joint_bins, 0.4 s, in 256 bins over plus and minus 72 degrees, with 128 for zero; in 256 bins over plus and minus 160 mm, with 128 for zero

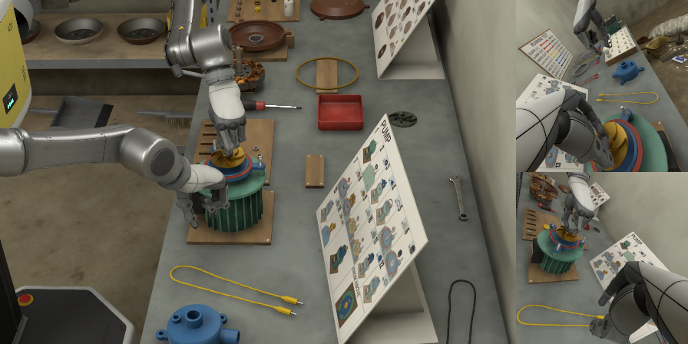R joints 95 91 -106 125 92 -30 6, 576 -326 226, 0 0 -100, 71 70 0, 13, tips 15 30 134, 16 71 135, 7 47 81, -11 43 72. L joints 80 42 -79 113 70 -49 25, 591 -48 187, 0 1 -100, -38 93 1, 0, tips 18 -39 122, 19 -63 123, 7 -48 72, -11 -44 64. Torso joints 722. Base. Camera 799 -1569 1246, -7 80 -59, 100 6 -4

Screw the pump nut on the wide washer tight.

127 127 127 128 126 129 129 32 128 128 128 128 128 128 128 128 128 128 128 128 126 115 145 96 191 101 18 0 128 130 128 128 127 129 128 128 126 128 128 127 133 128 128 128
